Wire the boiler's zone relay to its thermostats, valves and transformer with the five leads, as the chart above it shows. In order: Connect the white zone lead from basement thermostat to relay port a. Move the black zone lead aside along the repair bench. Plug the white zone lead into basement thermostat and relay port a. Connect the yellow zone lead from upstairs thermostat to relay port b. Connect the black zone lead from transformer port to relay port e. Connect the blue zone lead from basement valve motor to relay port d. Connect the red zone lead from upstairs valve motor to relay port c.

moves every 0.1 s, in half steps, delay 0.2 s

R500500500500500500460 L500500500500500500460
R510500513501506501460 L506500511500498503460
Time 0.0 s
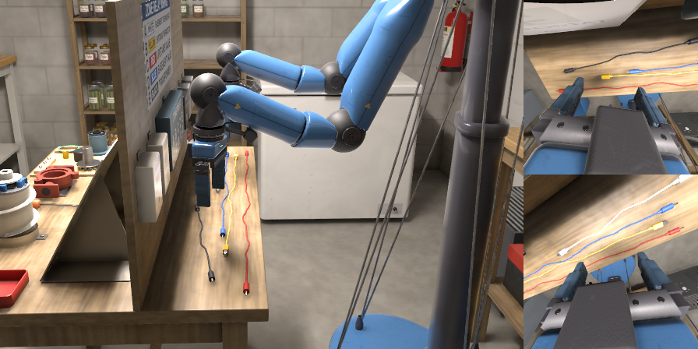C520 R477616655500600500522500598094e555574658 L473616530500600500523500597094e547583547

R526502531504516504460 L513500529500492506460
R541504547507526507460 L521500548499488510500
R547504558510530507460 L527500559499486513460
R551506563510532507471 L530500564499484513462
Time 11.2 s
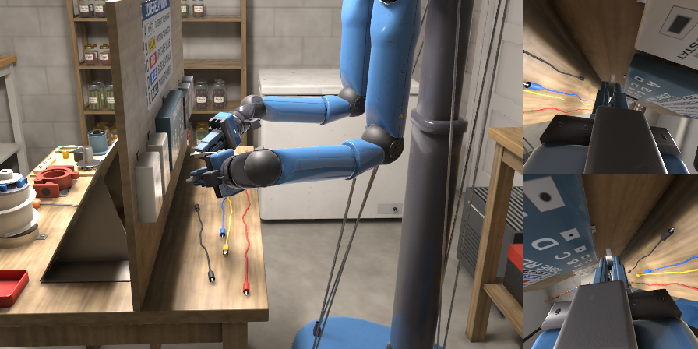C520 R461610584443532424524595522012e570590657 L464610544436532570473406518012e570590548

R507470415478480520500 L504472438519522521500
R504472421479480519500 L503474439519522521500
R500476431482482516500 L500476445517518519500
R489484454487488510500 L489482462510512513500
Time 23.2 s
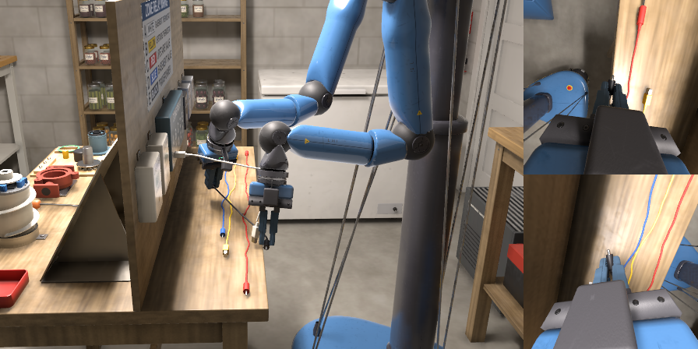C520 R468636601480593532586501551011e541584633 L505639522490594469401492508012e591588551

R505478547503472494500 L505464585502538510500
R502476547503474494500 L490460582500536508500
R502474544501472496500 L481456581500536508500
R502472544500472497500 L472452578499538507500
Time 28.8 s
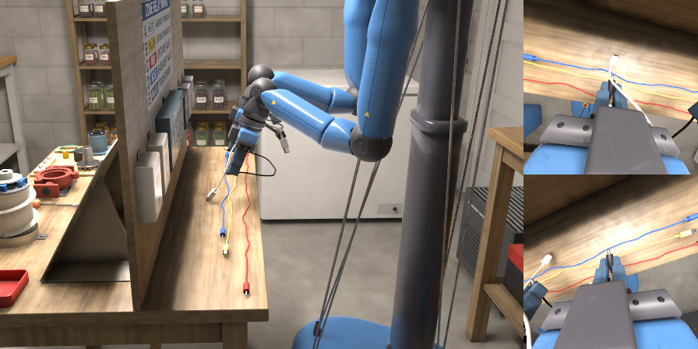C520 R480625641465593505514500599011e575590658 L481627598464593497493500600012e564590552

R500500497
L499500499
hold
hold
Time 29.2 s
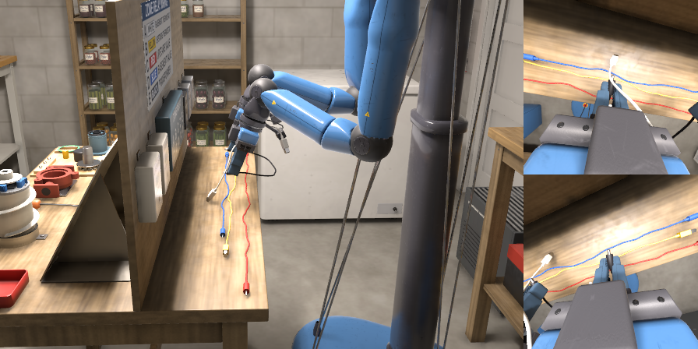C520 R480625641464593505514500599011e575590658 L482627598464593497493500600012e564590552

hold
R499502499 L498516493501500493500
R496508496 L497532483503500486500
R494510489 L494540469501500482500
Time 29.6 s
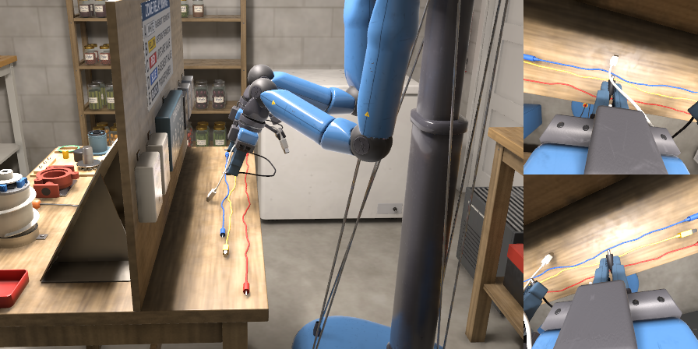C520 R480625640464593505514500599011e575590658 L481627598464593497493500600012e564590552

R494510480499500499500 L489538456500498483500
R494506469 L486522442498496490500
R493500458499502501500 L486506428500494497500
R495496445499504501500 L487498418500490503500
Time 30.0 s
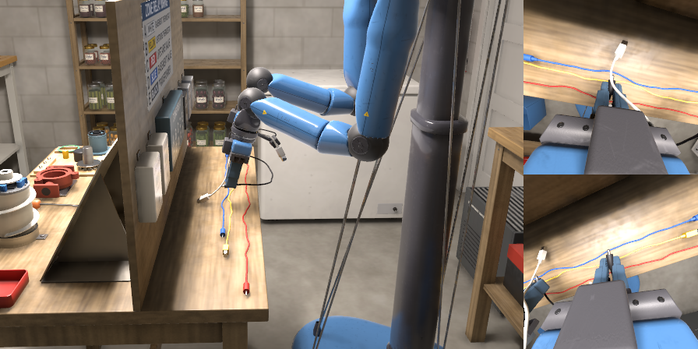C520 R479627638465593505514500599011e574590658 L480636592476597498493500600012e562590553

R496496438500504500500 L485498414499486504500
R494496434500504500500 L485498411499482504500
R493498435499506499500 L485498411499480504500
R493498441499506499500 L487498418499480504500
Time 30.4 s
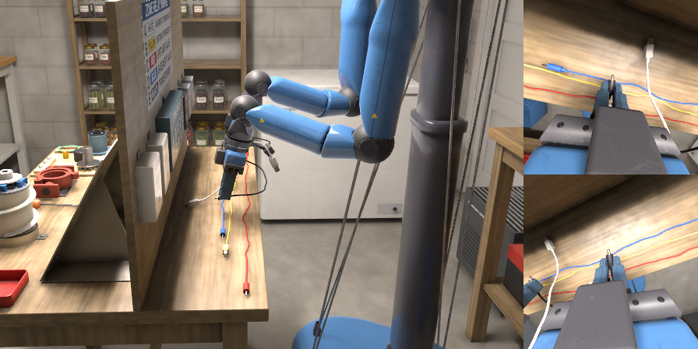C520 R478627629464593505516500599011e568590656 L477636577476597497487500599012e565590550

R492498448500506500500 L488498425499480504500
R493498455500506500500 L491498431497480506500
R495500462500506500500 L493498438496478504500
R495500468499508501500 L495500442496476504500
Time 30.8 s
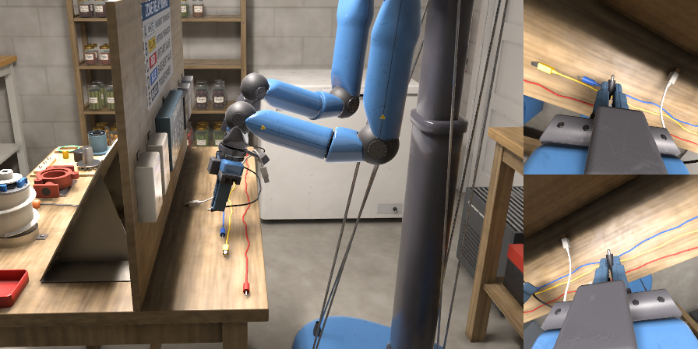C520 R476626614465593507521500598011e561590652 L474636557474596493471499596012e567590548

R494500469499510501500 L496500444496474504500
R495500470499510499500 L497500445496472504500
R497502472499510499500 L496498446499470504500
R495502473500512500500 L496498449499468504500
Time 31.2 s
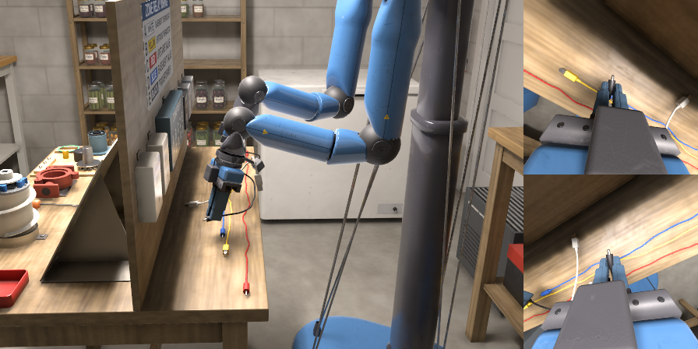C520 R475626606465593509527501596011e557589648 L472636543473595486454500589012e568590548

R495500473500512500500 L496498452496468504500
R495500476500514500500 L499500455497470503500
R495502476500514500500 L500500456499470501500
R497502477500512500500 L499500458499470501500
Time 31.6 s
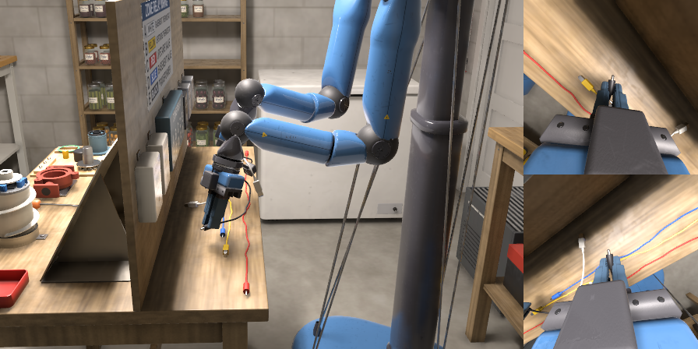C520 R474627600467593512535501594011e553588643 L472636532474594478435500576012e566590548

R497502477500512500500 L499500460497472500500
R497502477500514500500 L499500463497472500500
R497502477500514500500 L501500465500472500500
R495502479500516500500 L501502465500472500500
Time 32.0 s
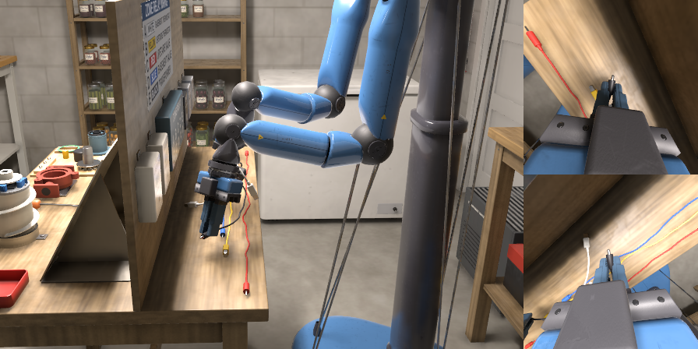C520 R473627595468593515543500590011e549587639 L472636524478593472421500561012e563590547

R495502479500516500500 L499502466500472500500
R497502480500516500500 L501502467500470500500
R497502480500516500500 L499502469500472500500
R498504482500516500500 L501502470500472500500
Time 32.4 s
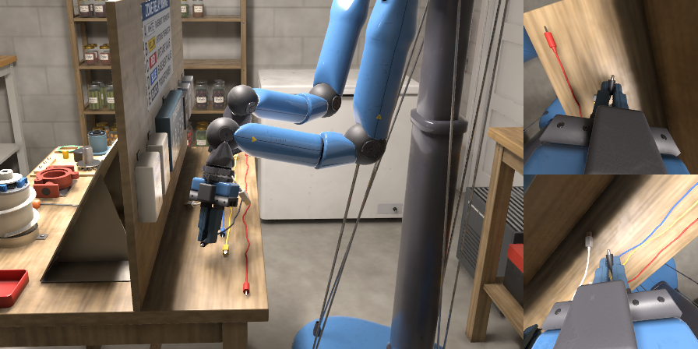C520 R472628590470593520555500584011e545585634 L471637515485593467409500541012e559590546

R498504482500518500500 L501502473500472500500
R497504483499518499500 L501504473500472500500
R497502483499518499500 L502504474500472500500
R498502487500516500500 L501502482500476500500
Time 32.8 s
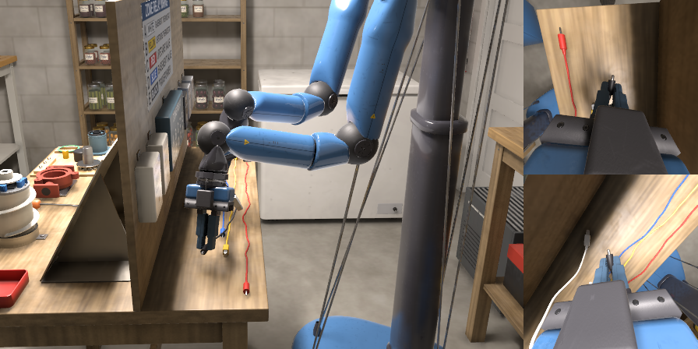C520 R471629586472593523564500577011e542583629 L471637509492593465403500522012e554589545

R500502489500514500500 L501502484500480500500
R500502492499510501500 L501500490500484500500
R500500494500506500500 L503500494500490500500
R500500500500504500500 L501500499500496500500
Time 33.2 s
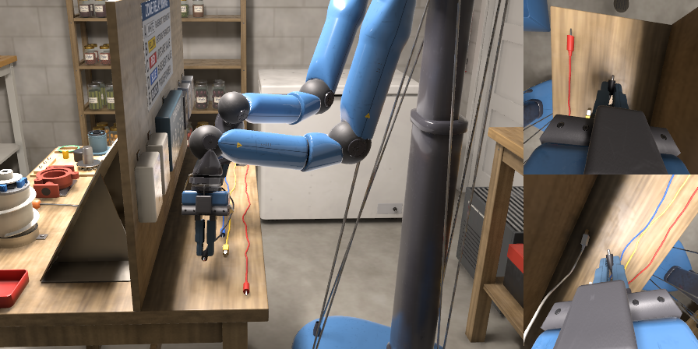C520 R470630583476593526573500568011e539580625 L472638504499593464400500503012e550588543

L500500500500498500500
hold
hold
hold
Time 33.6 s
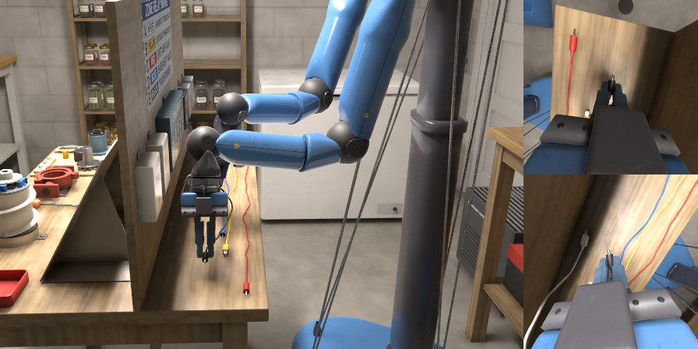C520 R470630582477594527577500564011e538580625 L472639503501593464400500496012e549588543

hold
R499504501500510500500 L497508500
R496506504500522500500 L494518500
R492508506500528500500 L493522499
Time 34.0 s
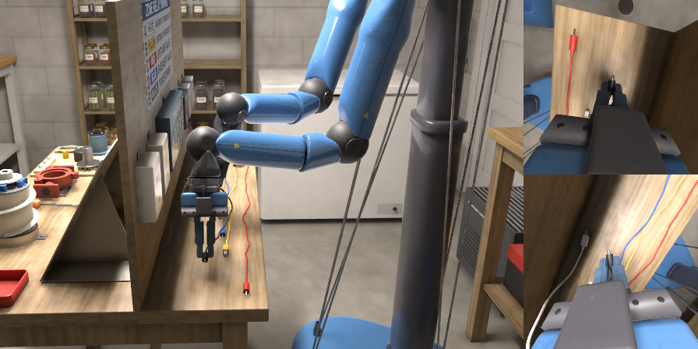C520 R470630582477594527577500564011e538580625 L472639503501593464400500496012e549588543

R490512507500532500500 L493518499
R490512507500534500500 L494514500
R493510507500534500500 L497512500
R493510507500534500500 L500510500
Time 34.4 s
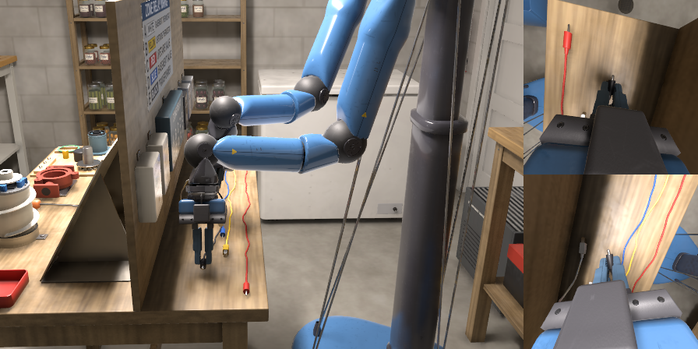C520 R469632583483593531588500548011e534577622 L470643502501593464400500496012e547587543

R493510507500534500500 L501508501
R493508504500530500500 L501510501
R494508503500522500500 L500510500499500499515
R496504502500512500500 L500506500
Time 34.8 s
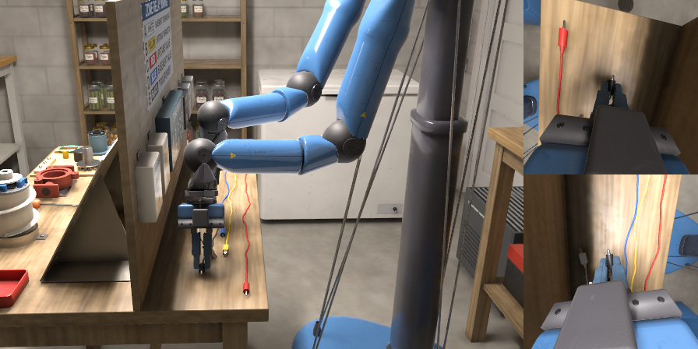C520 R467635585492593535597500523011e529574620 L470645502501593464400500496012e547587542

hold
hold
hold
hold
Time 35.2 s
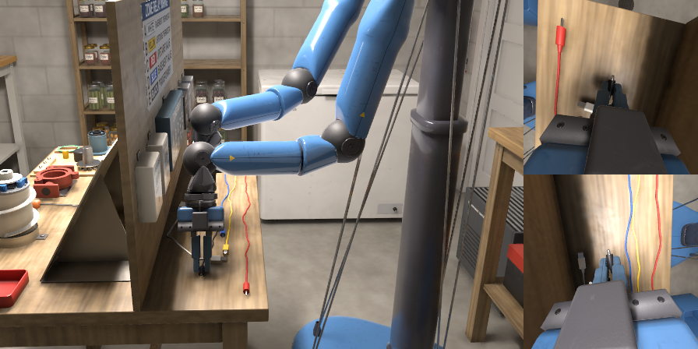C520 R466636585496593536599500512011e527572618 L470647502502593464400500496012e546587543

R500498506 L501494499
R499500533500502500500 L501470493497500500500
R497500564500504500500 L503446486492500500500
R498500589500506500500 L504450470480500500500
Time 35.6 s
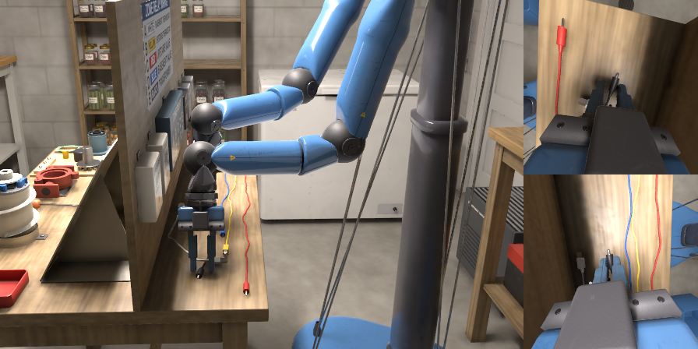C520 R466636586496593536599500513011e527572619 L470646502502593464400500496027e547587543

R497500602500508500500 L506468453469500498500
R495500606501508501500 L509476445463500498500
R495500606503506500500 L506478442463500498500
R497502605501504499500 L506478445463500498500
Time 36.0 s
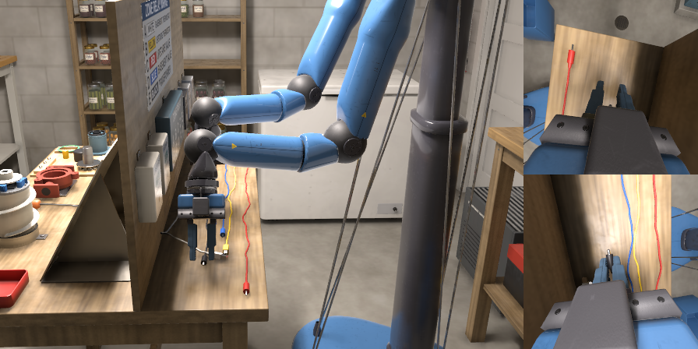C520 R465636603497594535600500508011e531579630 L471637496502587451400500496027e547588543

R497504602500504500500 L506476450462500499500
R498504603 L508476460462500499500
R498506606 L506476470462500499500
R498506606 L507474479463500498500
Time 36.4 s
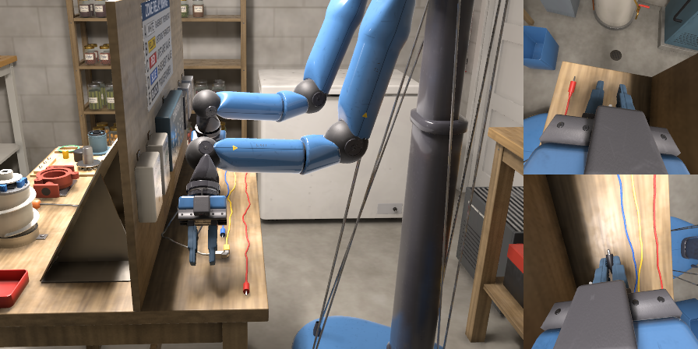C520 R464636626499594535600500504011e537584641 L472632484503571429400501496027e548588543

R499506605503500500500 L505474483465500499500
R499508605 L505474486465502499500
R498508603 L504474487463502498500
R499506599 L504474487462500499500
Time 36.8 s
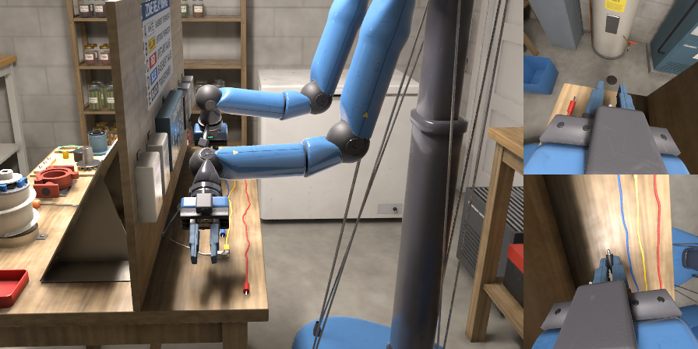C520 R464638650499594535600500504011e542586649 L474627478504548413400500496027e549588544

R499506591 L505472489463500501500
R499510571 L505472489465500499500
R500514550 L505474486467500499500
R498518534 L506480473474500498500
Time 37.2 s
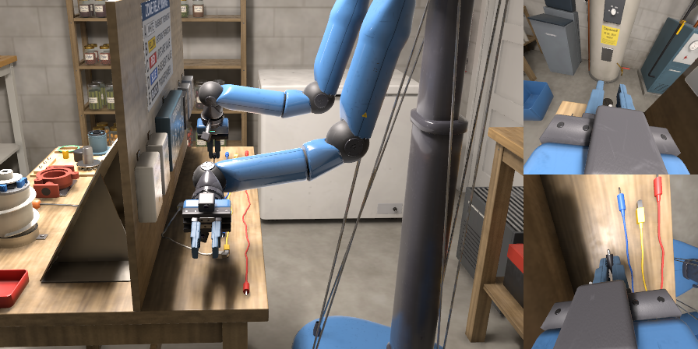C520 R463639671499593536600500504011e544587655 L475621476503522403400500497027e549588545

R499520527 L508486460482500499500
R499520521 L508490457489500500500
R500518517 L505494463
R500512511 L502496474497500500500
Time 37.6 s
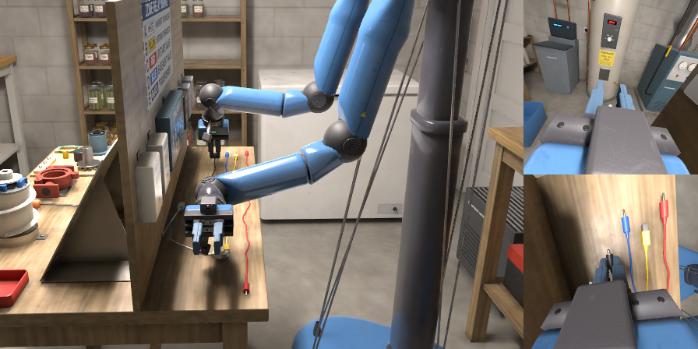C520 R463643680499593536600500504011e544587657 L476617470503503400400500497027e548588544

R499508507 L503496486
R499504504 L501498493
hold
hold
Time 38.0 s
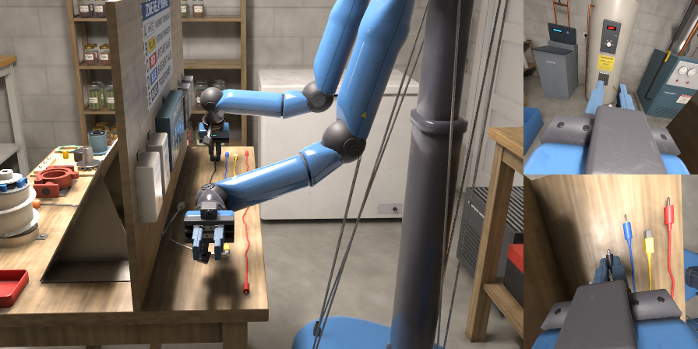C520 R463646683499593536600500504011e543587657 L477616464503500400400500497027e547587542

hold
R501498499500500500515
hold
R501500501
hold
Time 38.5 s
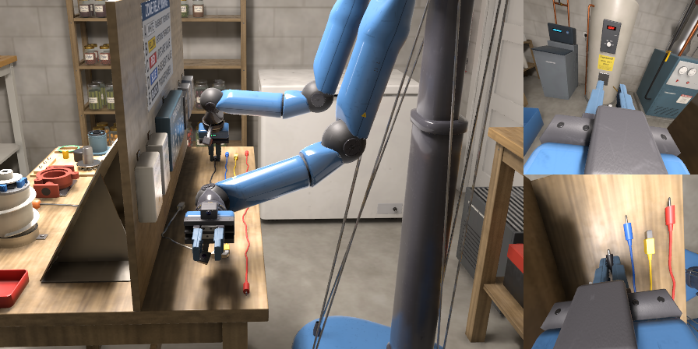C520 R463647683499593536600500504011e543587657 L477616464503500400400500497027e547587542

R500500500
hold
R501488499 L501488501506496503500
R501466499 L504466501513492507500
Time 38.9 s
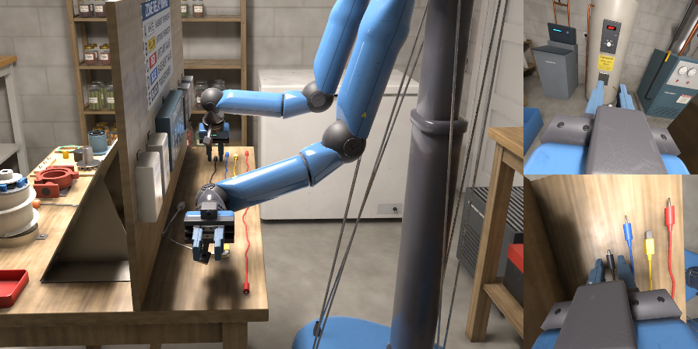C520 R463647683499593536600500504026e543587657 L477616464503500400400500497027e547587542

R504458484500496500500 L504464510520488511495
R511464463500490500503 L506484528526486514500
R514474442500484500500 L507512548527484515500
R515482429500480500500 L510536562529484516500
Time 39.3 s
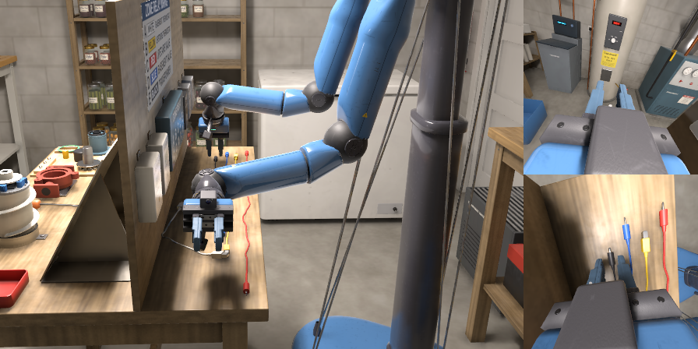C520 R463642683498593536600500504026e544587657 L477611464507507400400497492027e548588542

R517488419500478500500 L510548568529484516500
R517488416500476500503 L513550568529484516500
R514488416500476500500 L513546565529484516500
R511488416501476501500 L514542563529484516500
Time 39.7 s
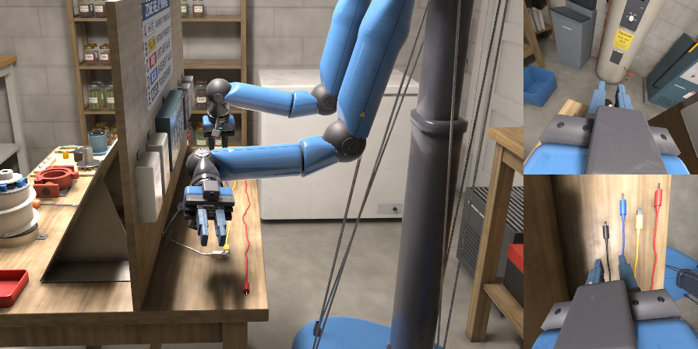C520 R467636667493593536598500519029e550589654 L479617477517531407403487478022e547588545

R511490416501474501500 L513538562530484515500
R509490415501474501500 L513534559530482515500
R507488415501474501500 L510530556529482514500
R504488415501474501500 L507528556530482512500
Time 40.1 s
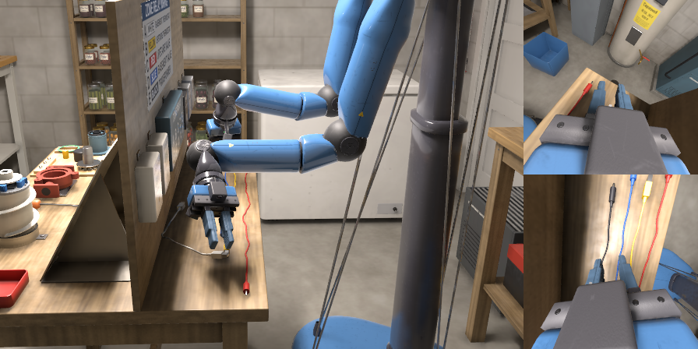C520 R470634648485593535593501538029e554589652 L482626491522553418409482464022e548588546

R502488414503474503500 L501526557530482512500
R501488415503474503500 L498524557529482514500
R500486417503474503500 L494520555529482514500
R498484421506476503500 L491518555529482514500
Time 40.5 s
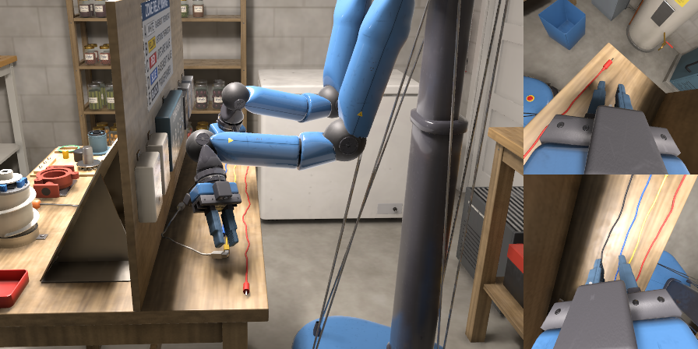C520 R471631629477591533583501555029e554589648 L483632504526572435416483448022e548588547

R499486432504480501500 L490516548526484511500
R498488451501484501500 L489510537519488507500
R498494470501490501500 L492506523511492505500
R498496484501494501500 L497504514507494504500
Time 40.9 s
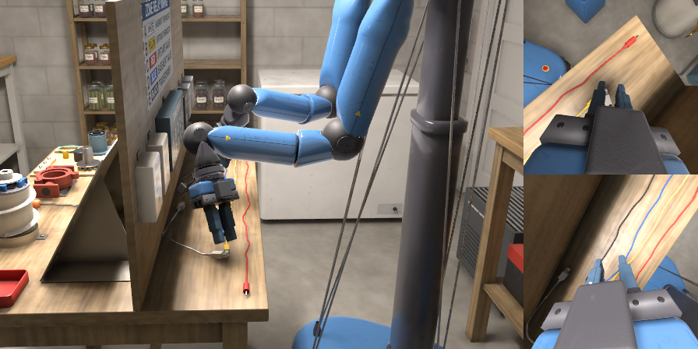C520 R471628612469590532572500569029e551588643 L482637516526585455425488435022e546587547

R501496493 L499502507
hold
R500500500
hold
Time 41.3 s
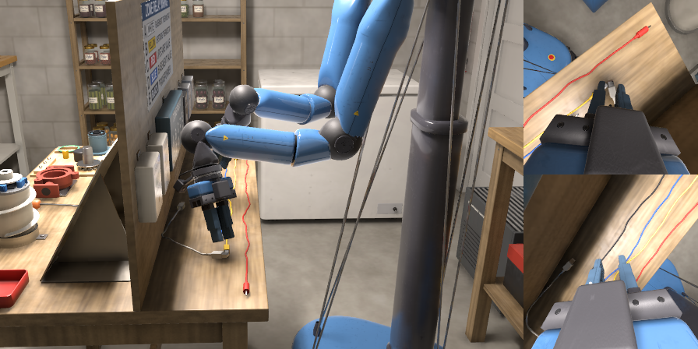C520 R470627608467589531568500573029e550587641 L480638519525589461429490431022e545587547

hold
hold
L486510500506506506512
L472520501512512511500
L470522502510512510500
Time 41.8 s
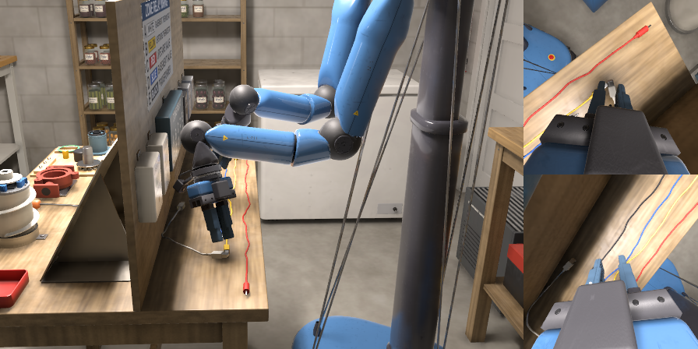C520 R470627608467589531568500573029e550587641 L480638519524589461428490431022e545587547

L476520505507508507500
L480518506504504504500
L486518506
L497518500
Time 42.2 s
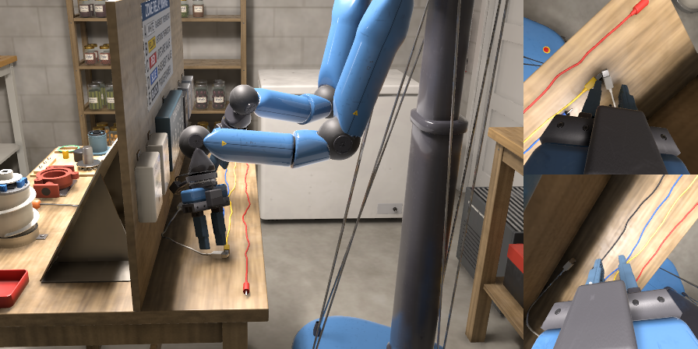C520 R470627608467589531568500573029e550587641 L474643520516593466424490436034e544587546

L511514494
L521510490
L521504490
L514500494
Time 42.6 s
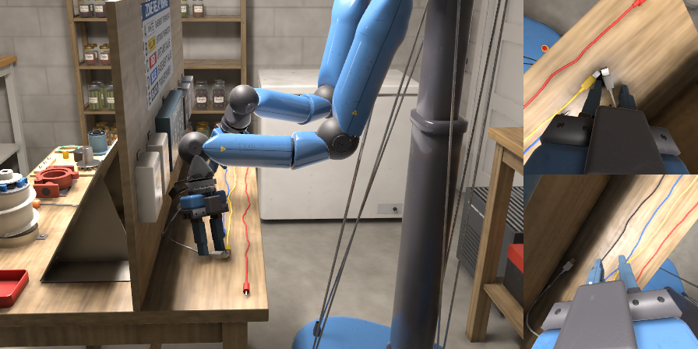C520 R470627608467589531568500573029e550587641 L474646520516593466424490436034e544587546

L507502498500500500466
hold
hold
hold
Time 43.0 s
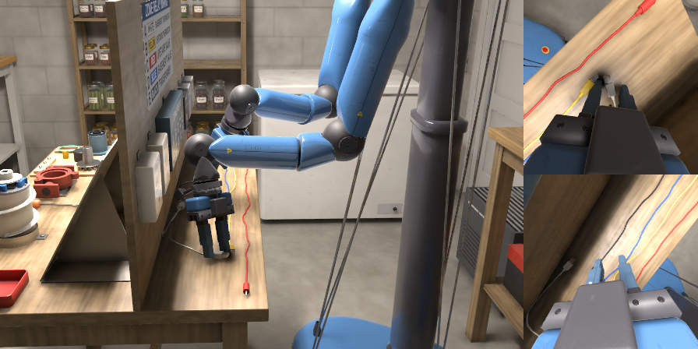C520 R471627608467589531568500573029e550587641 L477647519515593467424490436034e547588546

hold
hold
hold
hold
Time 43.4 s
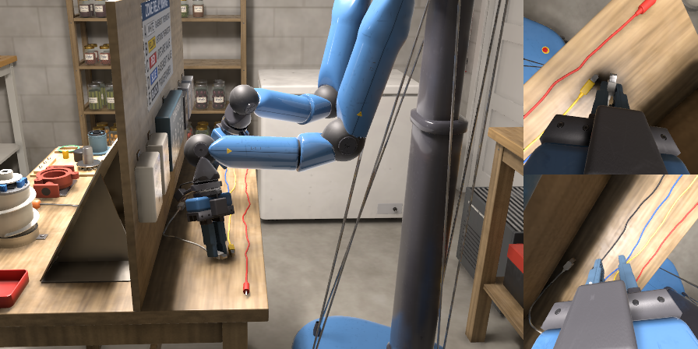C520 R470627608467589531568500573029e550587641 L477647519516593467424490436014e547588546

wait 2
R495502487500498500500 L518476501500506500500
R490506473500494500500 L540454502500514497500
R487508465500492500500 L559454502501524496500
R485510461499492501500 L569462503503532494500
R485512455497490500500 L572460506504536498500
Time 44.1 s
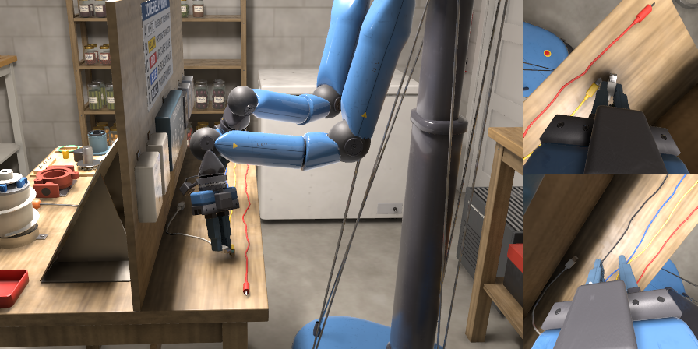C520 R469628605466589530567500574029e549587639 L481642519514593466421490440014e552589546

R483512451499490499500 L569452508506536503500
R482512449500490500500 L567444514507536507500
R482512449500490500500 L564440523507534510500
R482512452499490501500 L564446534507534510500
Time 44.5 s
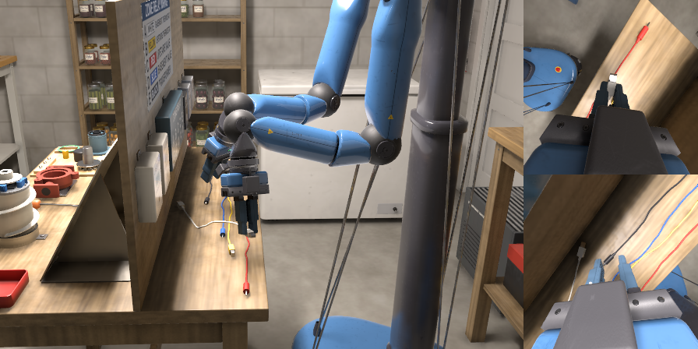C520 R466631595464589528562500579029e544585634 L496632520505594466408492462014e571590548

R484510457499490501500 L565462540506534506500
R486510462500492500500 L554496527497528494500
R488508466500494500500 L538528506490520482500
R488506472499494499500 L517540485490512479500
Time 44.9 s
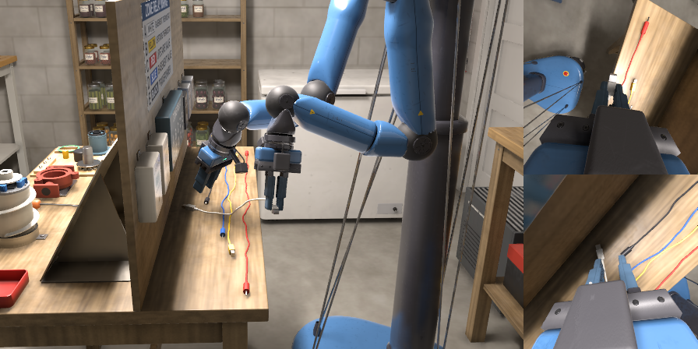C520 R462634585462589525556500583029e540581628 L509621527491595471402486486014e591588550

R491506480 L499536475493504485500
R494502489500498500500 L494522480496500490500
R498500496 L498510490
L500504497
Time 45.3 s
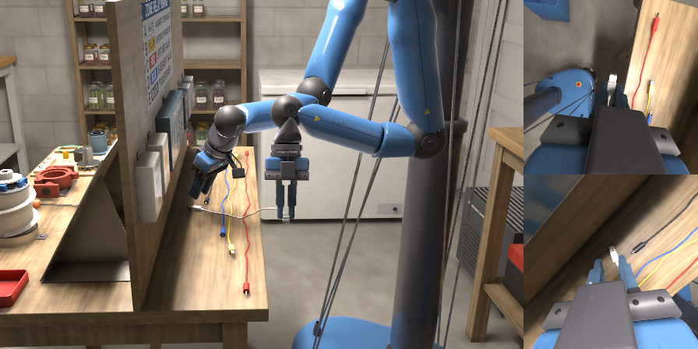C520 R460635579462589523552500585029e537579623 L514628525500594465400498497014e593587549

hold
hold
L500498500
hold
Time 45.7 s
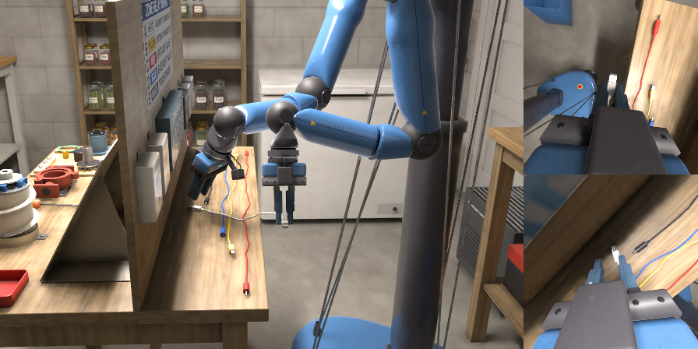C520 R459635578461589523552500585029e536578623 L514630524501593464400500497014e592588549

L500500500
R500504503499496499500
R500514508497488494500
R500522514496482493500
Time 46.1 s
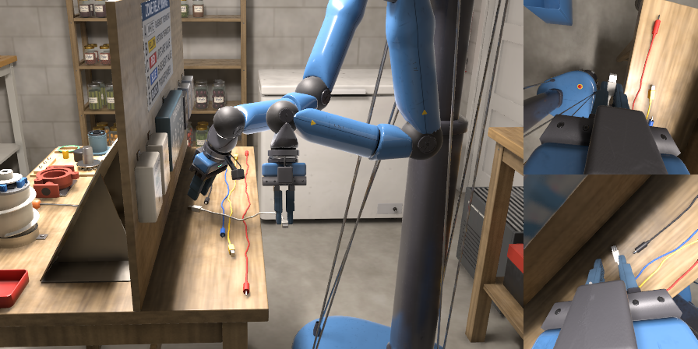C520 R459635578461589523552500585029e536578623 L514630524501593464400500497014e592588549

R500524514496482493500
R500524511497486494500
R500528508500492497500
R500530503
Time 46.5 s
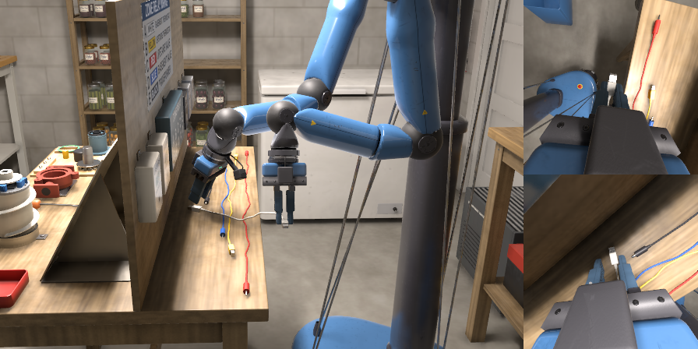C520 R459639581463591517542500591029e537580627 L514630524501593464400500497014e592588549

R500528500500498500500
R501522499
R501512499
R500502500
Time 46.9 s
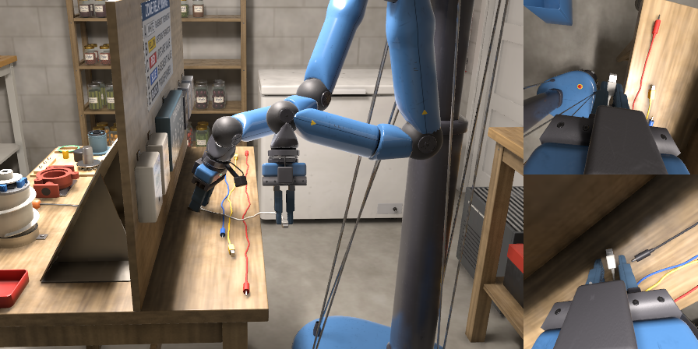C520 R459645582464592516539500592029e537581627 L514630524501593464400500497014e592588549

R500502500
R500502500500500500471
hold
hold
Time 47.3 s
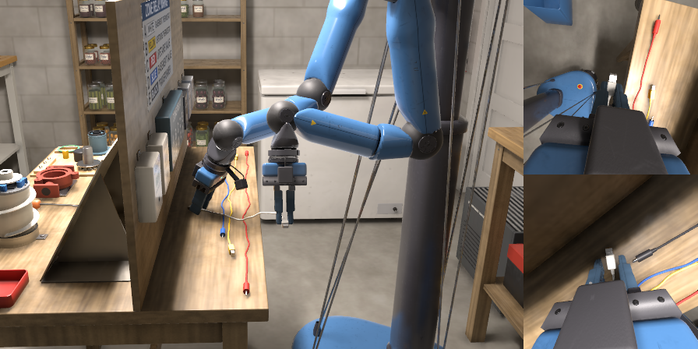C520 R459647581464592515538500592029e537580627 L514630524501593464400500497014e592588549

hold
hold
hold
hold
